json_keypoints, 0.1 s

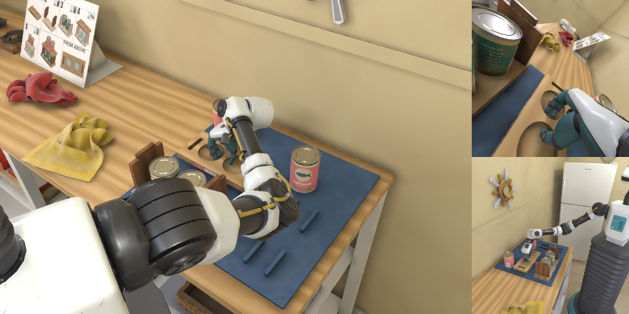R 505 -487 49, 0 0 -100, 91 42 0, 31, tips 15 23 124, 24 70 125, 6 69 125, -10 40 66, -21 39 59. Base. Camera -340 -112 894, 66 -32 -68, -47 -88 -3
{"arm": {"points": [504.3, -487.1, 168.6, 481.5, -497.8, 48.5, 527.8, -476.4, 48.7], "thumb": [14.9, 23.2, 124.3], "index": [24.0, 69.6, 125.4], "middle": [6.2, 68.7, 125.3], "ring": [-9.9, 40.2, 65.8], "little": [-21.4, 39.2, 59.4]}, "base": [0.0, 0.0, 0.000]}

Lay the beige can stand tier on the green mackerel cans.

{"arm": {"points": [504.3, -487.1, 166.8, 485.0, -496.0, 46.8, 524.0, -477.9, 46.8], "thumb": [14.8, 26.9, 124.1], "index": [24.0, 64.6, 125.4], "middle": [6.2, 63.8, 125.3], "ring": [-9.9, 40.3, 65.8], "little": [-21.2, 39.2, 59.5]}}
